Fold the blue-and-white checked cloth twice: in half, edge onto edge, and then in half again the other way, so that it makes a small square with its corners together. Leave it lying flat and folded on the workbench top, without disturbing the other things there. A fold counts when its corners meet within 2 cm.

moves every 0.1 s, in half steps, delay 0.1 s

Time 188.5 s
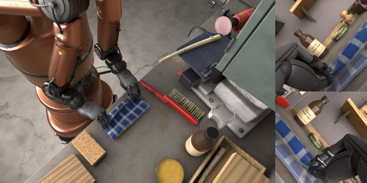C562 R480681310549582470570443458000t513527604i518539604m503537605r489538602e456589356 L503681337536582456448557564000t513474604i518461605m504462605r489462602e480582375

R493500504 L493500504
R489500509 L487500510
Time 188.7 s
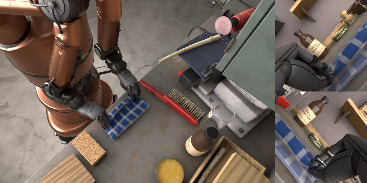C562 R479681311549582470570443458000t513527604i518539604m503537605r489538602e456589356 L503681337536582456448557564000t513474604i518461605m504462605r489462602e480583375

R491500508 L489500509t501489497
hold
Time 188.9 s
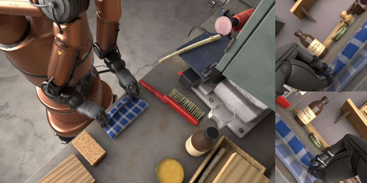C562 R478681312549582470570443458000t513527604i518539604m503537605r489538602e456589356 L502681338536582456448557564000t513474604i518461605m504462605r489462602e480583374

hold
hold
R500488500 L500488500
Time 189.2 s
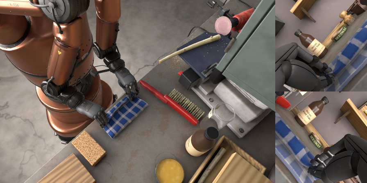C562 R478681312549582470570443458000t513527604i518539604m503537605r489538602e456589356 L502681338536582456448557564000t513474604i518461605m504462605r489462602e480583374

R500480500 L498480501
R498480501 L497480502
